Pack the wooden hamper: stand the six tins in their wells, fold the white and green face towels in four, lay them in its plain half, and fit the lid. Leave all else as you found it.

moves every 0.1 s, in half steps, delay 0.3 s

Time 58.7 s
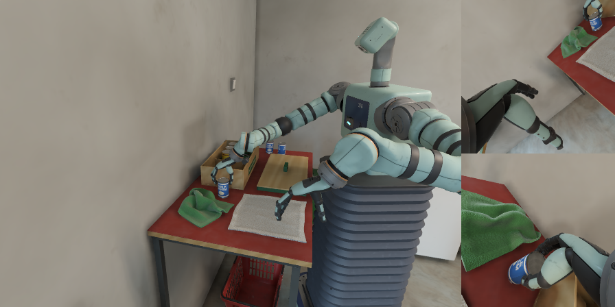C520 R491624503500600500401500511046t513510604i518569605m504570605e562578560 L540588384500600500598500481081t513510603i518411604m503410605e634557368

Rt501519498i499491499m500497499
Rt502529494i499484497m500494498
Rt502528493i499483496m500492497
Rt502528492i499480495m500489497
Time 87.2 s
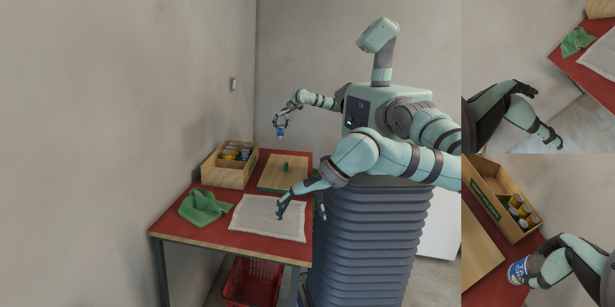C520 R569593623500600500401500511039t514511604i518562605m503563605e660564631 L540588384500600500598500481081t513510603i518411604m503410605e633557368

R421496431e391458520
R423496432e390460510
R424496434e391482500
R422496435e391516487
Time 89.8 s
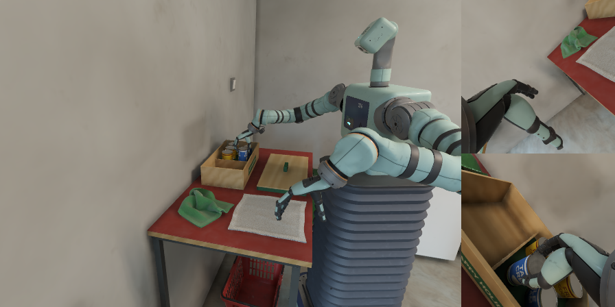C520 R515615577500600500401500511039t512510604i518561605m504563605e596577621 L540588384500600500598500481081t513510603i518411604m503410605e633557368

hold
hold
R501500502
R499504503
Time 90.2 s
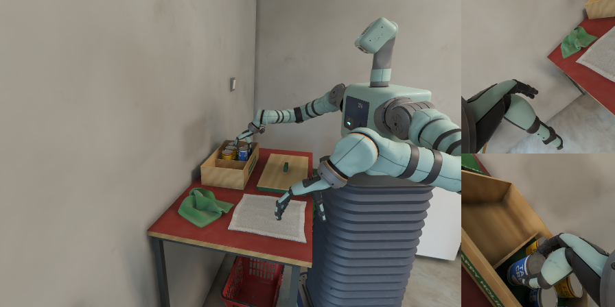C520 R515615577500600500401500511039t513510605i518561605m504563605e596577622 L540588384500600500598500481081t513510603i518411604m503410605e633557368

R499506503
R501506502
R502506499
R502508499
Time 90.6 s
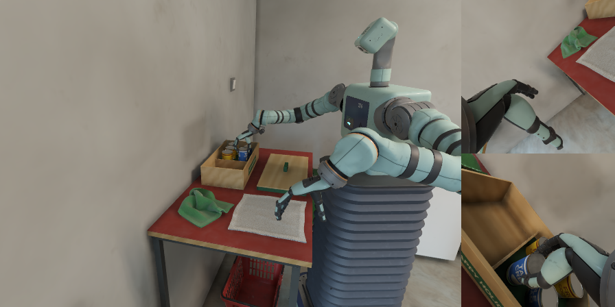C520 R514616577500600500401500511039t514510605i518561605m504563605e596578621 L540588384500600500598500481081t513510603i518411604m503410605e633557368

R503508501
R503506501
R503506501
R502508499
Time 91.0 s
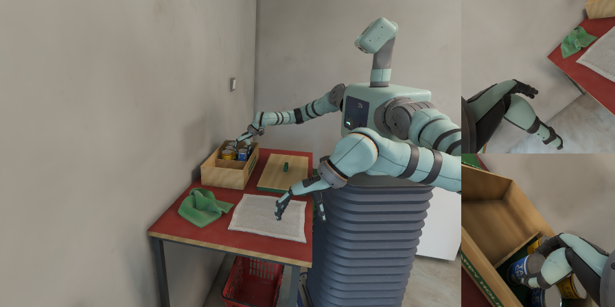C520 R514618577500600500401500511039t514510605i518561605m504563605e597579621 L540588384500600500598500481081t513510603i518411604m503410605e633557368

R502508499
R503506501t501529493m500489497
R503506501
R503506501
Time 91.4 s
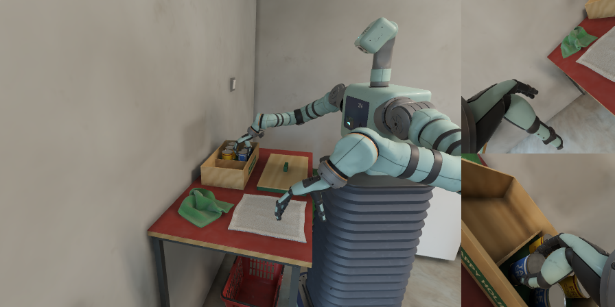C520 R514621577500600500401500511039t514510605i518561605m504563605e597580620 L540588384500600500598500481081t513510603i518411604m503410605e633557368

R503506501
R503506501
hold
hold
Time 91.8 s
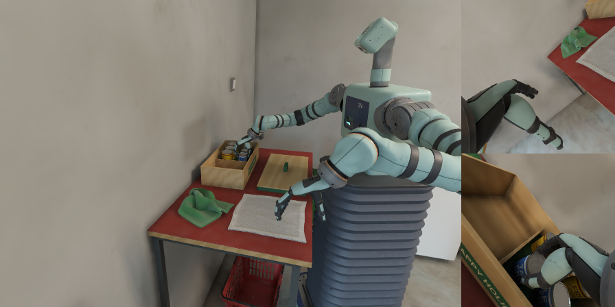C520 R514623577500600500401500511039t514510605i518561605m503563605e597581620 L540588384500600500598500481081t513510603i518411604m503410605e633557368

hold
R501498502
hold
hold
hold
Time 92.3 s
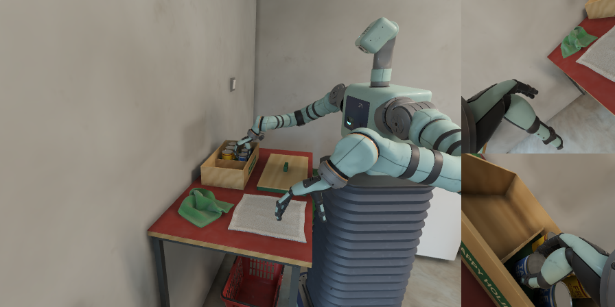C520 R514623577500600500401500511039t514510605i518561605m503563605e597581620 L540588384500600500598500481081t513510603i518411604m503410605e633557368

R503496501
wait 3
Rt500527494i500483496
R501498502t500513499i500492499m500495499
Rt501500500i499500500m500500501
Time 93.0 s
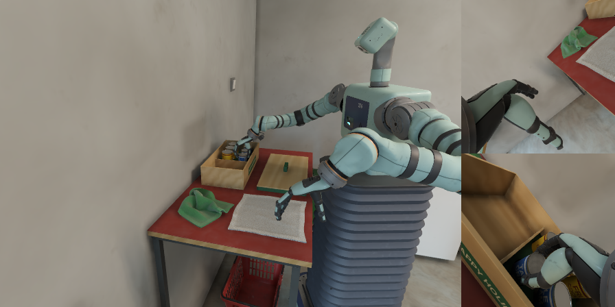C520 R514623577500600500401500511039t514510605i518561605m503563605e597581620 L540588384500600500598500481081t513510603i518411604m503410605e633557368

Rt500499500i499501500m500501500
Rt500499500i500502500m500502500
Rt500499500i500502500m500502500
Rt500498500i500503500m500504500
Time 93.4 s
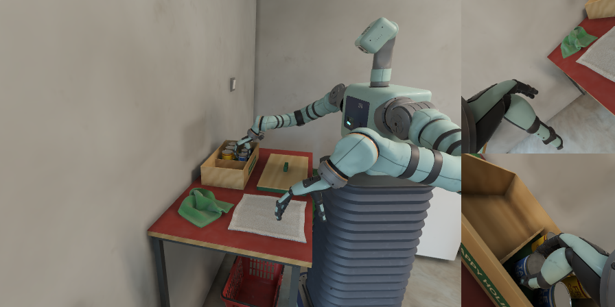C520 R514623577500600500401500511042t514508605i518562606m503563606e597581620 L540588384500600500598500481081t513510603i518411604m503410605e633557368

Rt500495500i500508500m500507500
Rt499497500
Rt499500500m501504500
Rt499502500
R504494501i500501500m501502500
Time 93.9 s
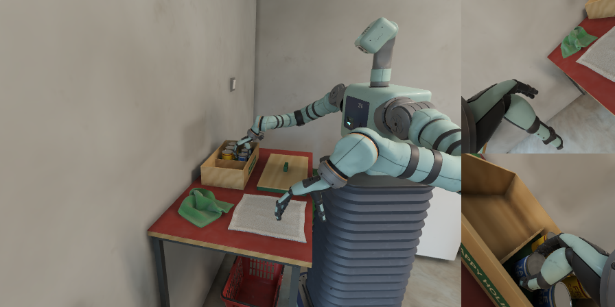C520 R514623577500600500401500511052t514504605i518568606m503569605e597581620 L540588384500600500598500481081t513510603i518411604m503410605e633557368

R506486500t500502500m500501500
R506468500
R504444501
R503430501
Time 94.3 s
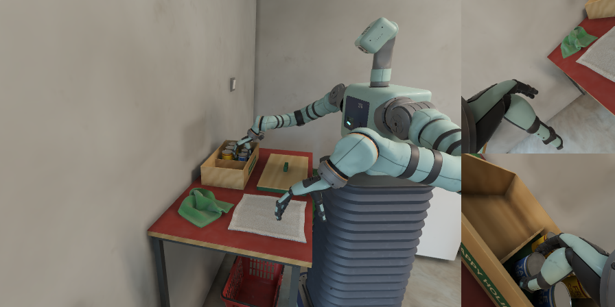C520 R515622577500600500401500511054t513505605i518572606m504572605e597581620 L540588384500600500598500481081t513510603i518411604m503410605e633557368

R502426499
R503438501
R501458502
R501476502
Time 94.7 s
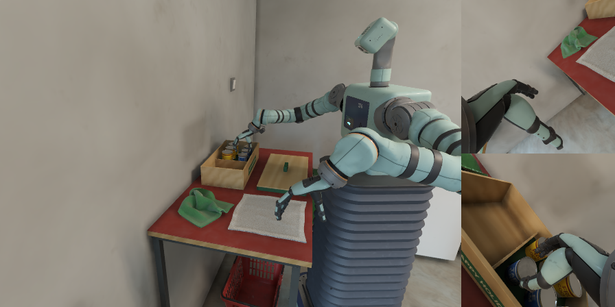C520 R515610577500600500401500511053t513506605i518572606m503572605e595574623 L540588384500600500598500481081t513510603i518411604m503410605e633557368

hold
hold
hold
B500504499
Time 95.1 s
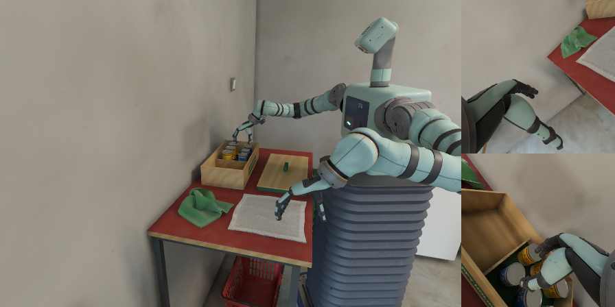C520 R515603577500600500401500511053t513506605i518572606m503572605e594571623 L540588384500600500598500481081t513510603i518411604m503410605e633557368

B500515496
B500529493
B501541490
B501550487
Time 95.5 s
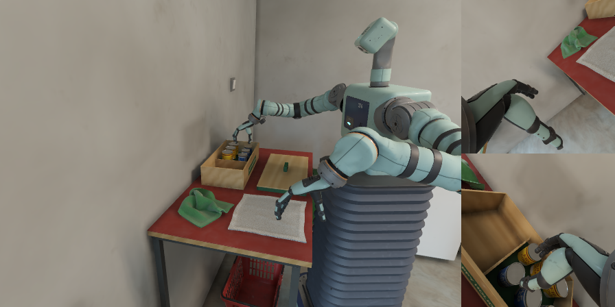C520 R515603576500600499401500512053t513506605i518572606m503572605e594571621 L539587384500600499598500480081t513510603i518411604m503410605e633557366

B501557485
B501559485
B501557486
B501551487
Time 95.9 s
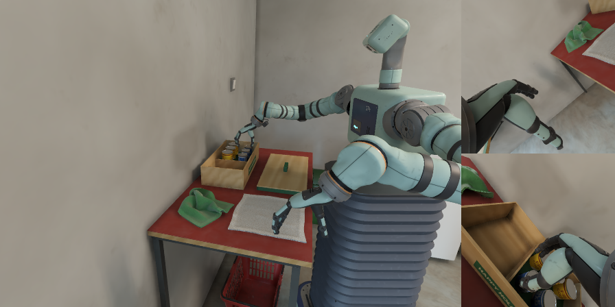C520 R518603558500600500401500515053t513506605i518572606m503572605e598571601 L534588364500600500597500477081t513510603i518411604m503410605e627557345

B501541489
B501529493
B500516496
hold
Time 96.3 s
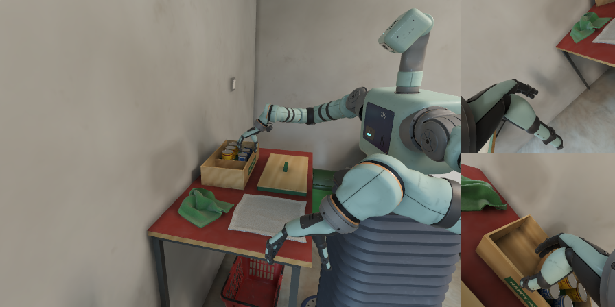C520 R520602540500600500402500519053t513506605i518572606m503572605e602571580 L528589345500600501596500473081t513510603i518411604m503410605e620557323

hold
hold
hold
hold
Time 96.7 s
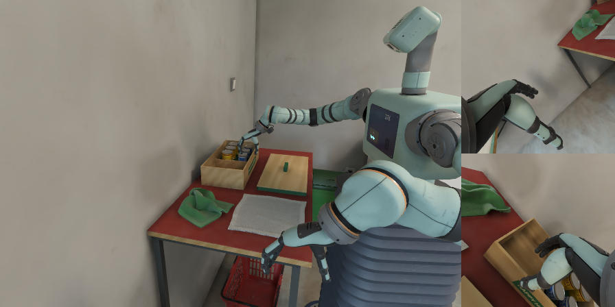C520 R520603537500600500402500520053t513506605i518572606m503572605e603571577 L527588343500600500596500472081t513510603i518411604m503410605e619557319

hold
hold
hold
R503498503
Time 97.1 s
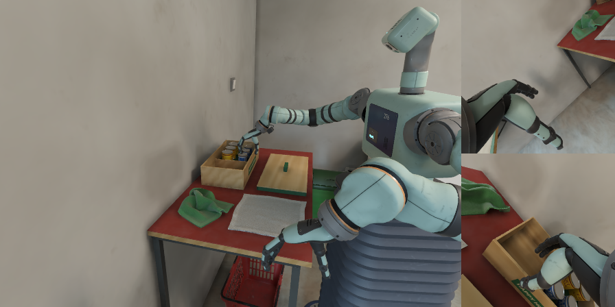C520 R520603537500600500402500520053t513506605i518572606m503572605e603571577 L527588343500600500596500472081t513510603i518411604m503410605e619557319

hold
Re498486505
Re495460513
Re494442518
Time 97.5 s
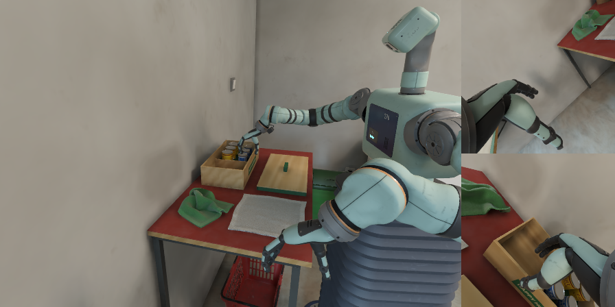C520 R520603537500600500402500520053t513506605i518572606m503572605e603571576 L527588343500600500596500472081t513510603i518411604m503410605e619557319

Re494438516
Re494448511
hold
hold
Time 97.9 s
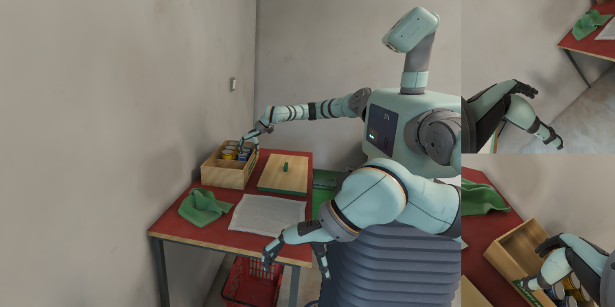C520 R520603537500600500402500520053t513506605i518572606m503572605e602560580 L527588343500600500596500472081t513510603i518411604m503410605e619557319

hold
L504500516t500496501i500504501m500504500
L508504534t500490501i500510501m500510500
L512510558t500489501i500512501m500512500
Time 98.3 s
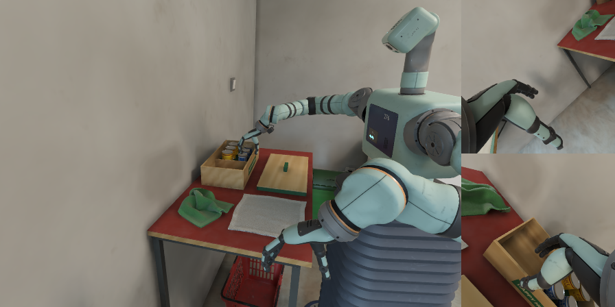C520 R520603537500600500402500520053t513506605i518572606m503572605e601557580 L527588343500600500596500472081t513510603i518411604m503410605e619557319

R503498501t500502500i500498500m500497500 L517518580t500487500i500512500m500512500
R510500493t500508500i500493500m500492500 L518520594t500489500i500511500m500512500e480508504
R518500481i500492500m500492500 L519520601t500489500i500511500m500512500
R533504460500502500500t500507499i500496499m500498499 L521520600t500487500i500511500m500512500
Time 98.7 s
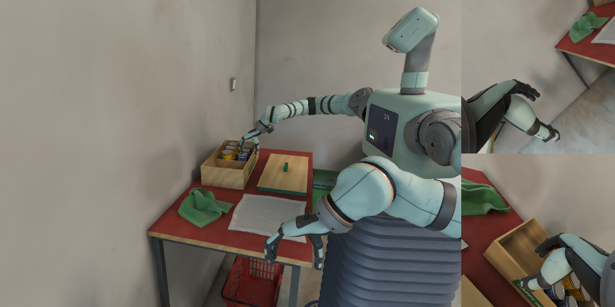C520 R520603537500600500402500520052t513507605i518571606m503572605e601557580 L529591355500600500596500472063t513499605i518424606m504422605e618557319

R547508441500504500500t499500500i500498500m500498500 L521522600t500496500i500501500m500501500e455526512
R555508431t500503500i500496500m500496500 L521522600t501484497i500509498m500504499e448542520
R559508425500502500500t500504500 L523522601t500499500i500504500m500504500e440548528
R559510425499504498500t500507499i500496499m500498499 L523520599t500498500e437554536
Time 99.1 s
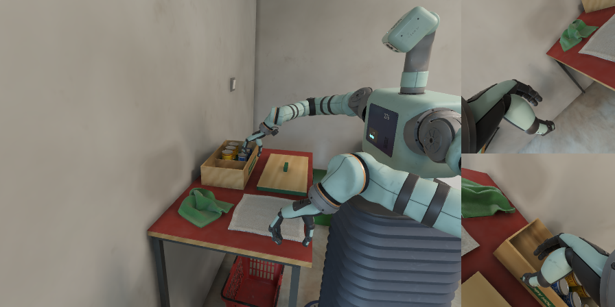C520 R527604529500600500402500522038t513514604i518565605m503566605e600559580 L533596377500600499596500473038t513486605i518435606m504435605e610560321

R559510425499504498500t501518496i500489497m500495498 L523520601t500497500i500502500m500502500e434560545
R560508427t500501500i500498500m500499500 L525520600t501482495i500511497m500505498e435560556
R562510426499502498500t500507499i500495500m500496500 L529520599t500501500i500499500m500501500e438560563
R562516426499504498500t499492502i500505502m500501501 L533520597i500497501e444560572
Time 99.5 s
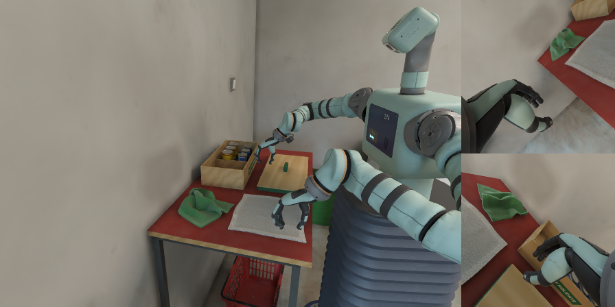C520 R540607512500600500403500524026t513522604i518558604m503561604e595565575 L538602400500600499596500472030t513481604i518440605m504439605e596572329

R561522428500504500500i500504501 L537524593e452560577
R561534439500504500500 L542536584502498499500
R559548449i500502500 L542550573
R552558465 L533566551
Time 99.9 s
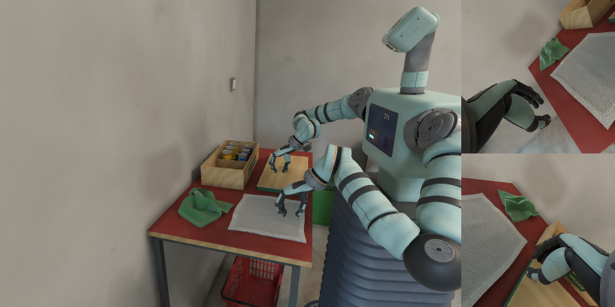C520 R553611496500600500403500526026t513521604i518559605m503559605e586574564 L545608421500600499596500472028t513480604i518440605m504440605e583585345

R543562479 L521576528
R531548487 L510562513
R518530492 L503540503
R507514497 L501518497
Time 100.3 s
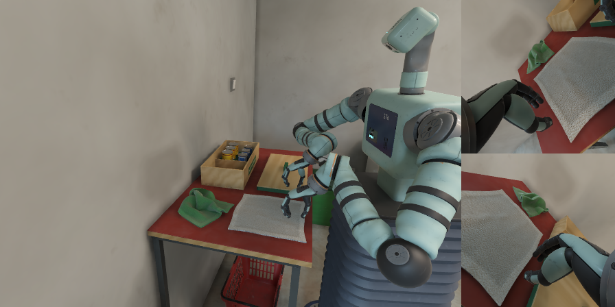C520 R564624488500600500404500527030t512518605i518560606m503560605e587586556 L551622433500600500596500473030t513482604i518440606m504440605e586597355

R503502501
hold
hold
R502496499
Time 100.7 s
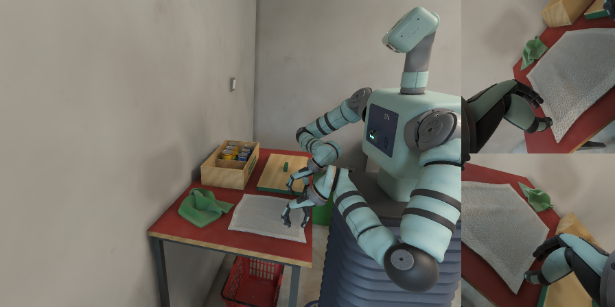C520 R566628487500600500404500527030t512518605i518560606m503560605e589589555 L551628433500600500596500473030t513482604i518440606m504440605e588598355

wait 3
R502498499 L500498500
L499498498
R502498499
hold
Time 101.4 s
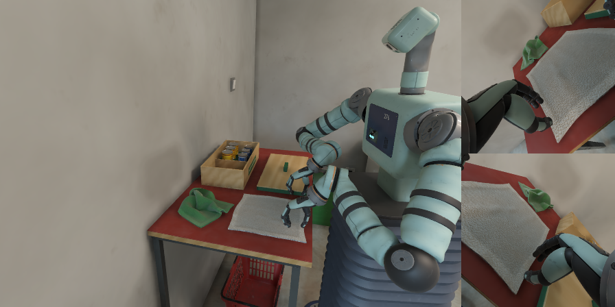C520 R566628487500600500404500527030t512518605i518560606m503560605e589589555 L551628433500600500596500473030t513482604i518440606m504440605e588598355

hold
R507504497e497498497 L507504497501502502500
R512512493e501506493 L511512495
R515522489500502500500e518526490 L515524494500502500500
R517530488e530536489 L517532493
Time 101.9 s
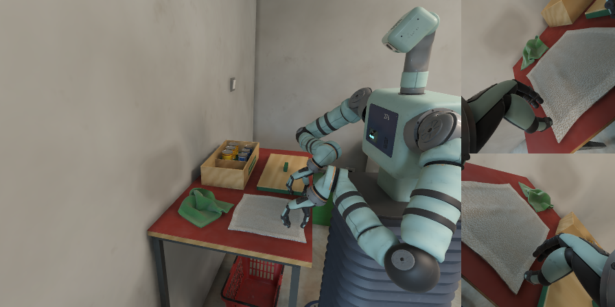C520 R566628487500600500404500527030t512518605i518560606m503560605e589589554 L551628433500600500596500473030t513482604i518440606m504440605e588597354

R514528492e525528493 L512528493
R506520498e515514500 L506520498
R503510501
hold
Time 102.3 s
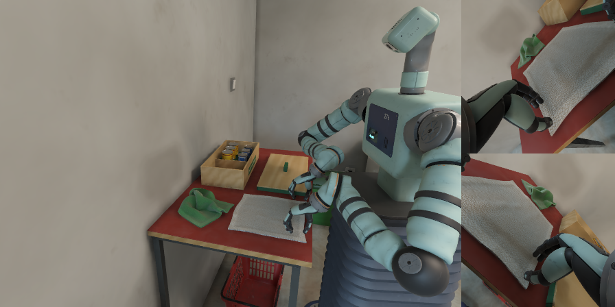C520 R569634484500600500404500528030t512518605i518560606m503560605e594595552 L554634432500600500596500472030t513482604i518440606m504440605e592598352

L502498499
R502496499
L503498501
R502500499 L503500501
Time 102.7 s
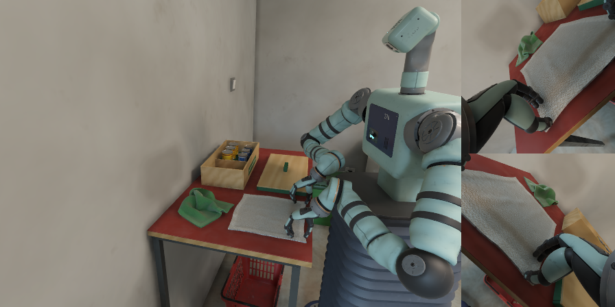C520 R569636484500600500404500528030t512518605i518560606m503560605e595595552 L554636431500600500596500472030t513482604i518440606m504440605e592598351

R502502499 L503502501
R502502499 L502504499
R503502501 L502504499
R503502501 L502504499
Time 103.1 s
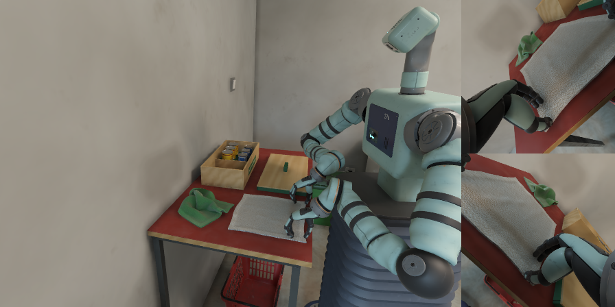C520 R569637484500600500404500528030t512518605i518560606m503560605e595595552 L554637431500600500596500472030t513482604i518440606m504440605e592598352

Rt500504500i500497500m500498500 L502504499t500497500i500503500m500503500
R502502499t500506500i500494500m500496500 L502504499t500495500i500506500m500505500
Rt500506500
Rt500506500i500494500m500496501 Lt500496500i500506499m500505500
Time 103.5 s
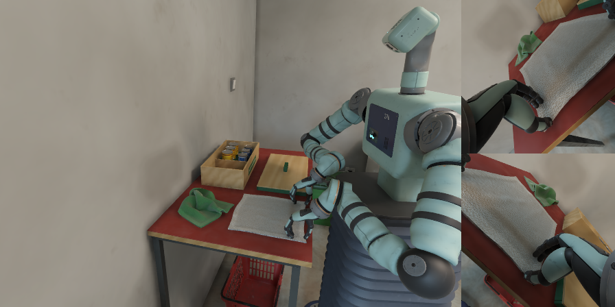C520 R569637484500600500404500528030t512518605i518561605m503560605e595595552 L554638431500600500596501472029t513482604i518440605m504440605e593598351

Rt500505500i500494500m500496501 Lt500496500i500506499m500504500
Rt500505500i500493500m500496501 Li500506500m500504500
Rt500505500i500493500m500495500 Lt500496500m500504500
Rt500506500i500492500m500494500 Lt500496500i500505500m500504500
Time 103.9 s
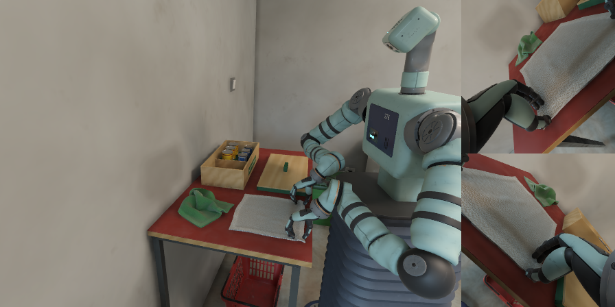C520 R569637484499600500404499528019t512525605i518555606m504556605e594595552 L554638431499600500596501472020t513478604i518445605m504445605e593598351

Rt500506499i500492499m500494499 Lt500495500i500506500m500504501
Rt500507500i500491499m500495500 L502502499t500495500i500506500m500504501
R503500501t500507499m500495500 Lt500494500i500506500m500505500
Rt500502499i500497499m500495500 Lt500494500i500507499m500506500
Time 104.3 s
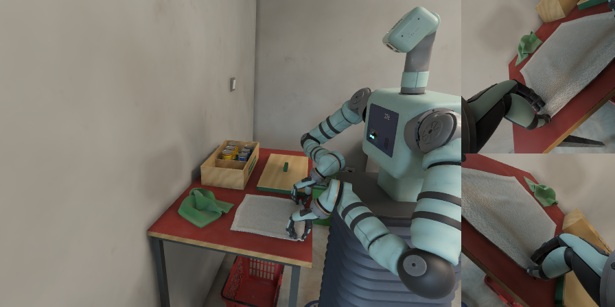C520 R569637484499600500404499528007t512529605i518548606m504550605e594595552 L554638431499600500596501472013t513475605i518450606m504450605e593598351

R504502498m500494500 Lt500494500i500507499m500505500
Ri499498499m500494499 Lt500492499i500506498m500505500
Rm500494499 Lt500497499i500506498m500506499
R503502501t502517494i499489496m500496497 Lt500494498i500503499m500503499
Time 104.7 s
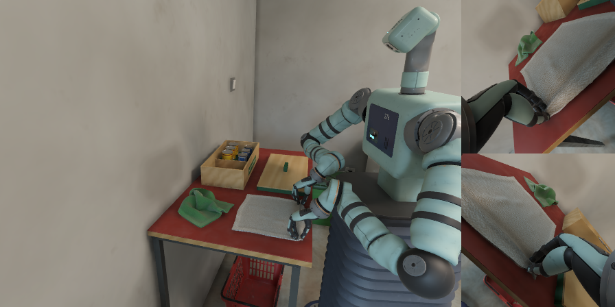C520 R569637484500600500404500528004t512529606i518545606m504546606e594595552 L554637431500600500596500472004t513472605i518456606m504455606e592598351

Rt504531486i498480491m501492495 Lt501480493i498511495m500506496
Rt506540477i497474485m501488492 L504502498t503466485i497519490m501510494
Lt506458476i497526484m501513492
hold
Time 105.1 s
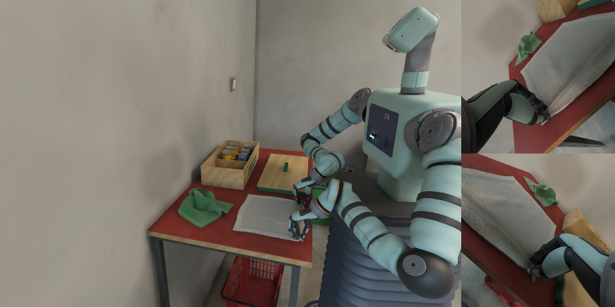C520 R569637484500600500404500528001t512529605i518543606m504543605e594595552 L554637432500600500596500472001t513472605i517459605m504458606e592598351

hold
R503502501t506539477i497475485
hold
hold
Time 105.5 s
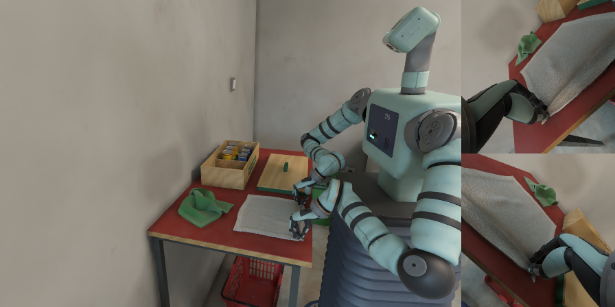C520 R569637484500600500404500528000t512530605i518543606m504543605e594595552 L554637431500600500596500472000t513470605i518458605m503460604e592598351

R496490502e509506501 L494490502
R489476505e516510502 L487476505
R477456508499498498500 L477456508500498500500t505460476
R466438512500496500500 L465438510498496501500
R454436515 L454438515
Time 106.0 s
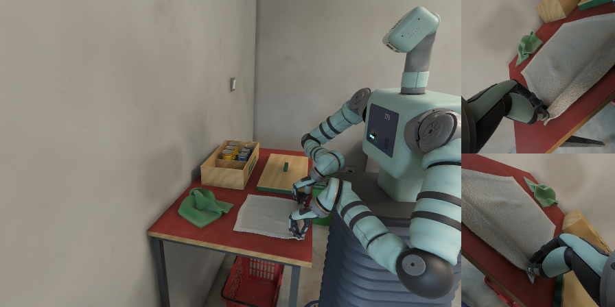C520 R568635485500600500404500528000t512530605i518543606m503544606e596597553 L553635432500600500596500472000t514469605i518458605m504464602e591598352

R443446520 L445446519500498500500i496527483
R434464524 L438462522
R430480525 L434480524501500502500
R435498521501500506500e485468515 L438498522501500508500e468486522
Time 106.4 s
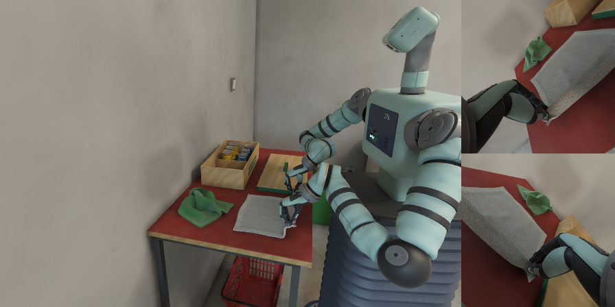C520 R558623488501600500404501526000t512530605i518543606m503544606e591591555 L543623435500600500597500474000t514469605i518458606m504464602e582596358

R442516518503500512500e491480510 L442514518503500512500
R448526516503500512500 L447526514504500514500
R452532514503500512500 L451532512504500514500
R453536513503500512500 L451536512503500512500
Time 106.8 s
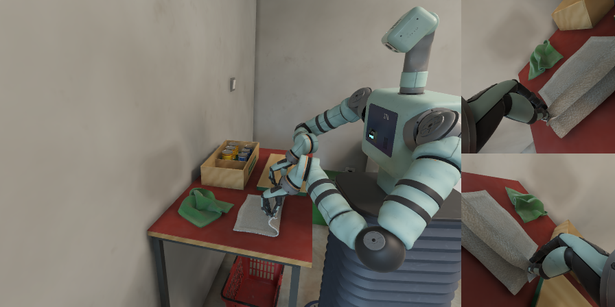C520 R542623493497600501404497526000t512531605i518543606m503544606e588584558 L528623440497600501597503474000t514469605i518457606m504464602e575593363

R453536513503500512500 L453536513503500512500
R463528511502500510500 L463530511
R476520506t506538478i497475486 L476520506502500506500t505461477i496527484m501506496
R490510502500498504500t504525488i498487493m500496496 L490508502t502475488i498515493m500496501
